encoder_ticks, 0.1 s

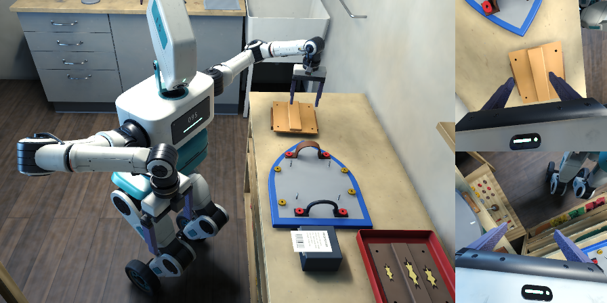R joints -9 123 27 109 -54 93 -150, 360 -358 1005, 0 0 -100, 0 100 0, 128. L joints 94 92 -70 100 -86 113 -54, 335 525 933, 1 0 -100, -89 -45 0, 96. Torso joints 239. Base. Camera 813 -778 1829, -41 62 -66, 82 57 2
1946,3450,2357,3286,1435,3107,347,128,3115,3090,1253,3190,1075,3335,1438,96,239,0,0,2048

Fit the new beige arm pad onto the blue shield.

1946,3448,2357,3286,1434,3106,346,128,3114,3086,1253,3190,1074,3337,1442,96,239,-4,0,2081
